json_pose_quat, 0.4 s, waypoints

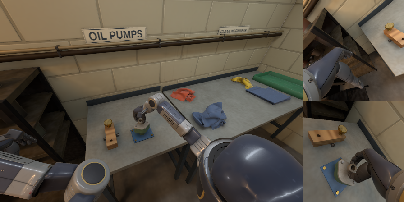R 574 -277 113, 0 0 -100, 95 32 0, 26, tips 15 25 124, 24 65 125, 6 66 125, -10 43 56, -22 42 51. L 547 209 252, 0 0 -100, -99 15 0, 96, tips 15 12 123, 21 -106 124, 4 -106 125, -13 -107 122, -28 -104 102. Base. Camera 106 -50 666, 66 -45 -60, -56 -83 0
{"right": {"position": [0.574, -0.277, 0.113], "rotation": [0.000, -0.585, -0.811, 0.001], "gripper": 0.026, "thumb": [0.015, 0.025, 0.124], "index": [0.024, 0.065, 0.125], "middle": [0.006, 0.066, 0.125], "ring": [-0.010, 0.043, 0.056], "little": [-0.022, 0.042, 0.051]}, "left": {"position": [0.547, 0.209, 0.252], "rotation": [0.002, 0.653, -0.757, -0.001], "gripper": 0.096, "thumb": [0.015, 0.012, 0.123], "index": [0.021, -0.106, 0.124], "middle": [0.004, -0.106, 0.125], "ring": [-0.013, -0.107, 0.122], "little": [-0.028, -0.104, 0.102]}, "base": [0.000, 0.000, 0.000]}

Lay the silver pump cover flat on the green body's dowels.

{"right": {"position": [0.574, -0.278, 0.112], "rotation": [0.001, -0.585, -0.811, 0.002], "gripper": 0.059, "thumb": [0.015, 0.005, 0.124], "index": [0.024, 0.087, 0.125], "middle": [0.006, 0.087, 0.125], "ring": [-0.010, 0.040, 0.061], "little": [-0.022, 0.041, 0.055]}}
